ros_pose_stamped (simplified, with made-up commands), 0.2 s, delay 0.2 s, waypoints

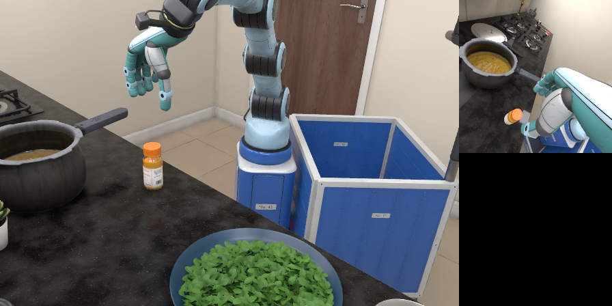R 587 624 219, 0 0 -100, 67 -74 0, 80, tips 17 6 148, 25 104 149, 5 104 149, -15 105 145, -32 106 130. Camera 462 1491 541, -5 -89 -46, -100 3 4
pose: {position: {x: 0.5867, y: 0.6237, z: 0.2188}, orientation: {x: 0.933, y: 0.361, z: -0.001, w: 0.000}}
gripper: {position: 0.0803}
thumb: {thumb_x: 0.0174, thumb_y: 0.0062, thumb_z: 0.1479}
index: {index_x: 0.0249, index_y: 0.1042, index_z: 0.1488}
middle: {middle_x: 0.0049, middle_y: 0.1044, middle_z: 0.1488}
ring: {ring_x: -0.0149, ring_y: 0.1053, ring_z: 0.1448}
little: {little_x: -0.0322, little_y: 0.1063, little_z: 0.1299}

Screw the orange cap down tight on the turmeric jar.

finished: true
